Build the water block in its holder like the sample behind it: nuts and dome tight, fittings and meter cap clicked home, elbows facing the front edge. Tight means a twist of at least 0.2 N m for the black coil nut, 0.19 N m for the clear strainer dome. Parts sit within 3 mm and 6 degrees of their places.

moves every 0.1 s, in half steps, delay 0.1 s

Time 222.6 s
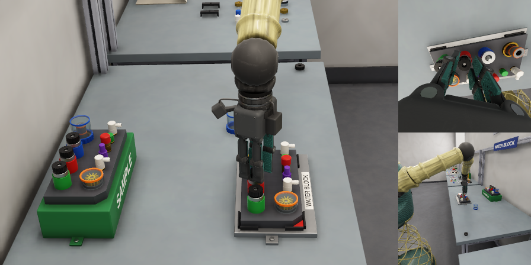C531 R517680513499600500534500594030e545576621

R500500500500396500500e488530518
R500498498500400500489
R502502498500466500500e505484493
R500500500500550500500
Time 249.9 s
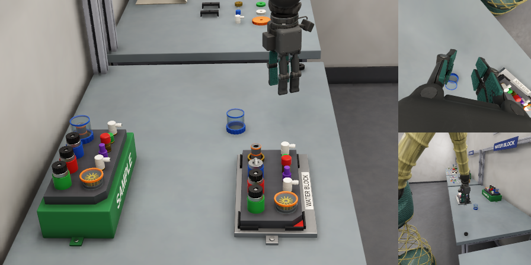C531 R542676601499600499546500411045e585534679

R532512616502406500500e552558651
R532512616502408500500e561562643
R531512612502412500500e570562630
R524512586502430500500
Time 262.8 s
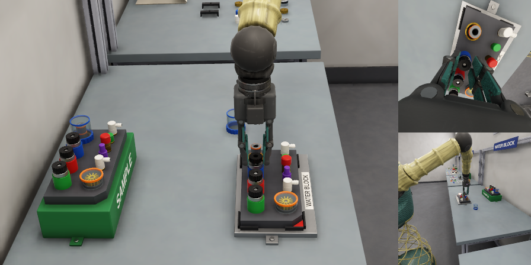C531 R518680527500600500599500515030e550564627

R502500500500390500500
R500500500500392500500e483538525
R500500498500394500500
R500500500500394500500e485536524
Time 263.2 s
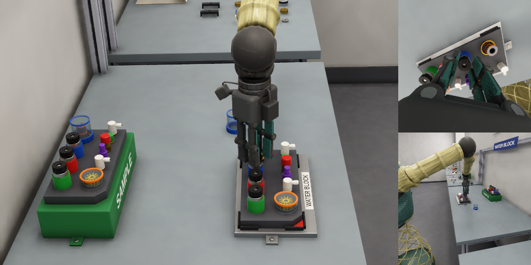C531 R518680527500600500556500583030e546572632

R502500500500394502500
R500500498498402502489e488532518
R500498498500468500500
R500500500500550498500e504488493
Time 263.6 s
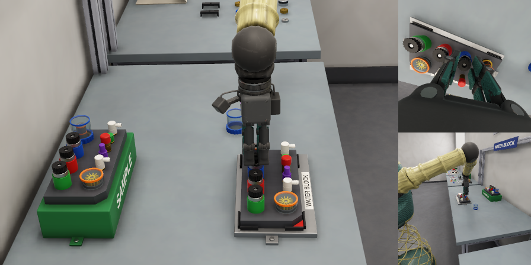C531 R518680527500600500489500599024e544577635

R502500500500594500500
R502500500500604500500e512470482
R502500500500606498493
R500502500500608498504e515466474
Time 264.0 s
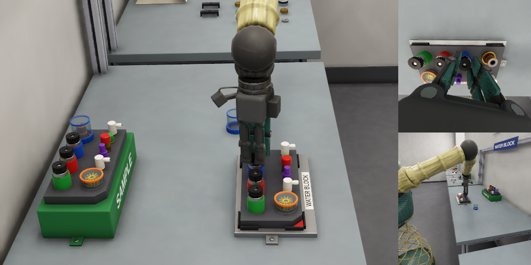C531 R518680527500600499553500585024e547571632

R500502498502610498500e518462471
R500502498502610498500
R500502500502610498500e521460467
R500502500502610498500
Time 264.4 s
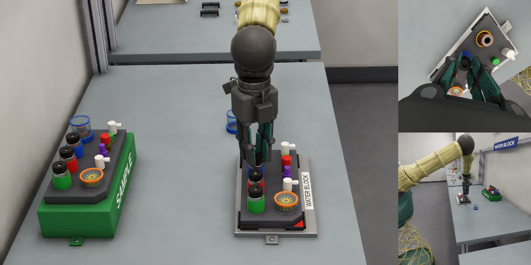C531 R518680527500600499598500518024e551562626

R500502500502610498500e524460462
R500502500502610498500
R500502500502610498500e529460455
R500502500502610498500
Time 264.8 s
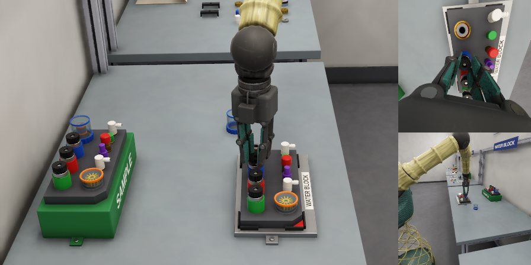C531 R518680527500600499573500432024e557553617

R500502500502610500500e535460448
R500502500502610500500
R500502500502610498500
R500502500502608498500e541468439
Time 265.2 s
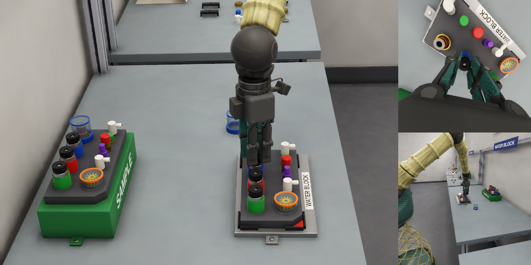C531 R518680527500600499509499400024e565544605

R500502500502608500500
R500502502502610500500e544474433
R500502502502610498500
R500502502502610498500
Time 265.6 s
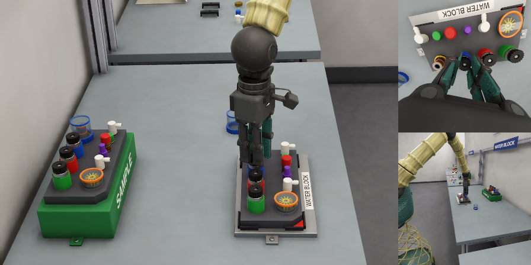C531 R518680526500600499433499426024e574539592

R500502502502610498500e547486428
R500502502504608499500
R500502502504608499500e547496428
R499502504504610499500
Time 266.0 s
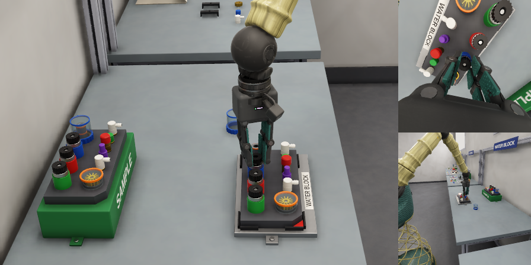C531 R518680526500600499400500500024e584536577

R499502504502610500500
R499502504502608500500e547508428
R499502504502580500500
R497502504502536500500
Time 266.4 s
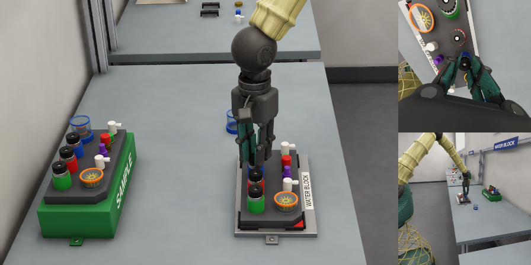C531 R518680526500600499430501572024e593537564

hold
hold
R500500500500500500500
hold
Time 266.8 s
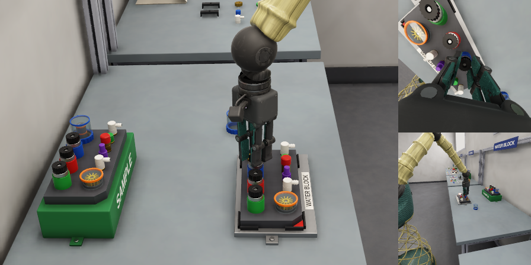C531 R518680526500600499437501578024e594537563

hold
hold
R500500500500500500500
hold
hold
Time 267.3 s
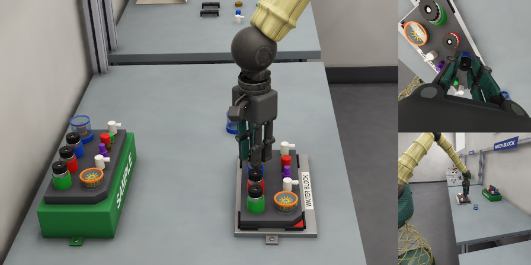C531 R518680526500600499438501579024e594537563

hold
R500500502502450500510
R499502504502402500506
R500502502500388500500e452496566
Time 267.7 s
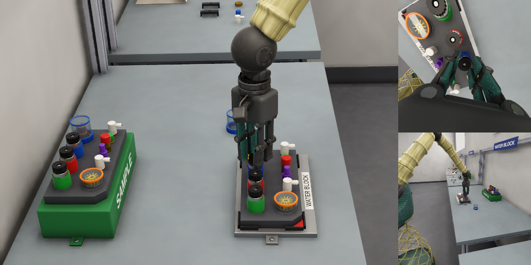C531 R518680527500600500415500552033e590537568

R502502500500390500500
R502500498500392500500e451502570
R502500498500392500500
R500498500498392500500
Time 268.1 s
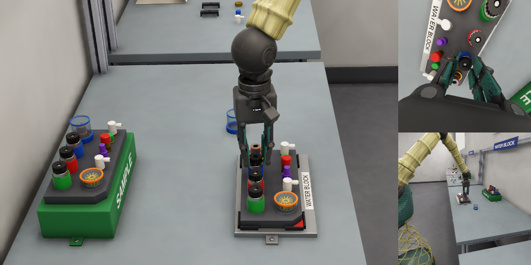C531 R518681527500600500404500472030e580537582

R500500500498392500500e453516570
R500500498500392500500
R500500498500392500500e454524566
R500498498498392500500
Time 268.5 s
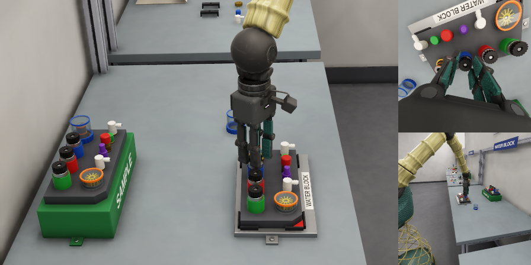C531 R518680527500600500455500411030e570541597

R502500500498392500500e454532566
R502500500500392502500
R502500498500392502500e460538557
R500498498500392500500
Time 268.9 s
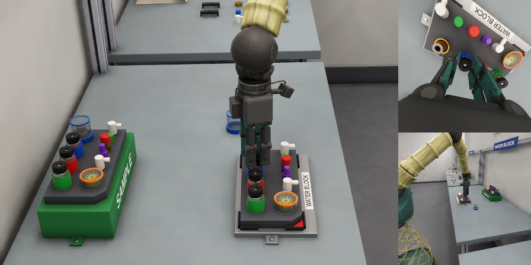C531 R518680527499600500535500406030e561548610

R500500500498392500500
R500500500498392500500e466544550
R502500498500390500500
R500500498500390500500e471544541
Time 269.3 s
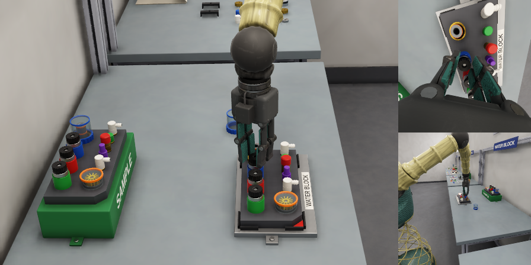C531 R518680527500600500593500462030e554557621

R500500500500392502500
R500500500500392502500e477542536
R502500498500392500500
R502502500500392500500
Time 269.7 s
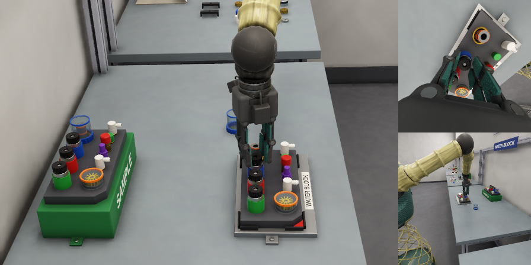C531 R518680527500600500591500542030e549566628

R500500500498392500500e482540529
R500500500498394500500
R500500500500396502500e486536522
R500500498500396502500
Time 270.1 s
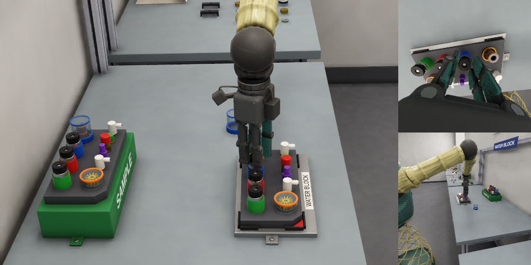C531 R518680527500600500532500595030e545574634

R500500498500402500489e489530516
R500498500500466500500
R502500500500550500500e505486495
R502500498500594500500
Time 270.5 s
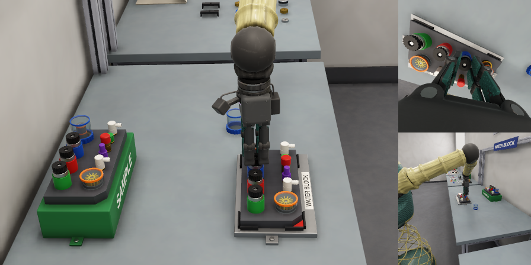C531 R518680527500600500510500599024e545576635

R502500498500606500500e512468482
R502500498500608498494
R502500500500608498500e515466476
R502500500500610498500
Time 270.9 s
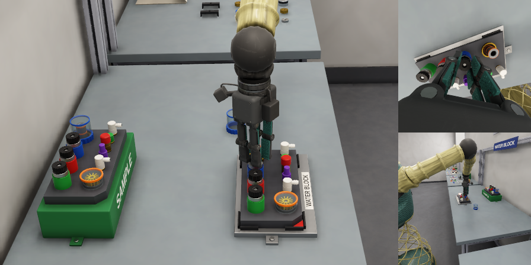C531 R518680527500600499579500562023e548569631

R502500500502610498500e520462471
R502500500502610498500
R502502500502610498500e521460465
R502502500502610498500
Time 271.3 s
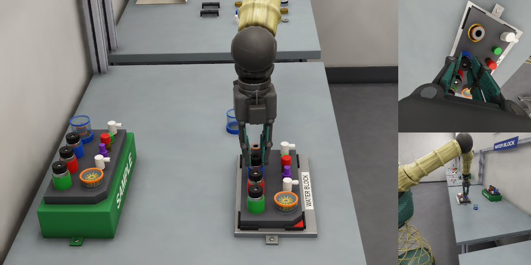C531 R518680527499600499599500483023e552560624

R502502500500610498500
R502502500500610498500e529462457
R502502500502608498500
R500502500502608498500e532464449
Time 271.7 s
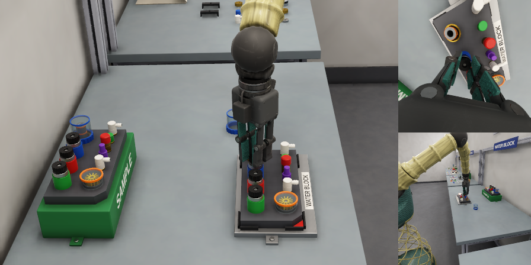C531 R518680527499600500546500411023e559551614

R500502500500610498500
R500502500500610498500
R500502500502610498500e539468438
R500502500502610498500
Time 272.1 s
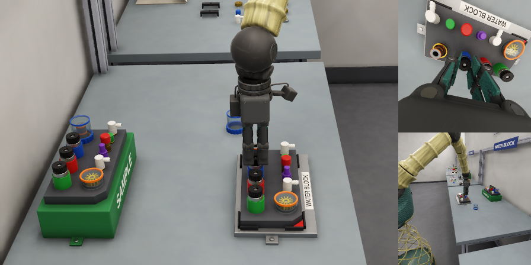C531 R518680527500600499475499403023e567543602

R500502502502610498500
R500502502502608500500e546478432
R500502502502608500500
R500502502502610498500
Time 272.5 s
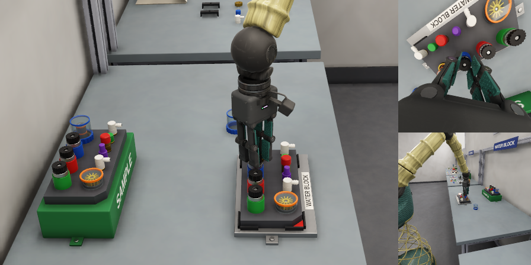C531 R518680526500600499412499453023e577538589

R500502502504610499500e547490428
R500502502504610499500
R500502502502610498500
R499502504502608500500e547502428
